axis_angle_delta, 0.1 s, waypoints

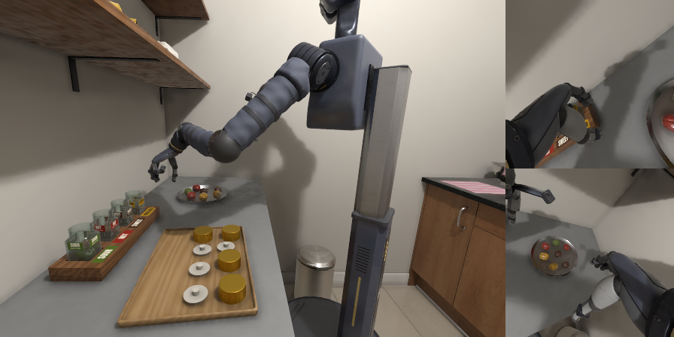R 434 72 305, 0 0 -100, 100 0 0, 96, tips 15 -12 123, 21 106 124, 4 106 125, -13 107 122, -28 104 102. L 593 390 141, 0 0 -100, -79 -61 0, 53, tips 15 -13 125, 23 -81 126, 7 -80 125, -10 -40 66, -22 -39 59. Base. Camera -249 866 395, 61 -76 -22, -78 -63 2

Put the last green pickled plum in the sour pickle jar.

right position: 0.0 -0.1 0.0; rotation: 0.93 -0.19 0.30 0.1
left position: 4.7 -9.0 -3.0; rotation: 0.06 -0.03 -1.00 6.1; thumb: -0.1 0.0 0.0; index: 0.1 0.0 0.0; middle: 0.0 0.1 0.0; ring: 0.0 0.0 0.0; little: 0.0 0.0 -0.1
base: 0.0 0.0 0.0
